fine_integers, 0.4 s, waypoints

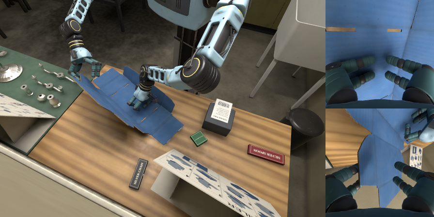R 490 -131 175, 32 71 -63, -71 62 34, 57, tips 18 -36 119, 19 37 119, -19 37 119, -19 -37 119. L 381 46 1, 40 -4 -92, 92 3 40, 18, tips 19 18 109, 19 -16 107, -19 -17 108, -19 18 109. Base. Camera 662 478 776, -40 -37 -84, -69 73 0
49017,-13132,17472,-8189,22571,8167,5661,1802,-3621,11887,1857,3660,11875,-1857,3687,11917,-1857,-3695,11877,38080,4586,88,19538,19989,3661,1768,1855,1834,10918,1857,-1555,10706,-1857,-1713,10831,-1857,1844,10874,0,0,0

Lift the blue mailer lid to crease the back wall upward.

41360,-13968,17648,-12811,20551,7301,5593,1888,-3592,11850,1857,3619,11929,-1857,3682,11926,-1857,-3743,11899,38124,4716,-460,19468,19954,3715,3259,1854,1848,10926,1857,-3065,11619,-1857,-2497,11306,-1857,1869,10887,23,-42,-3
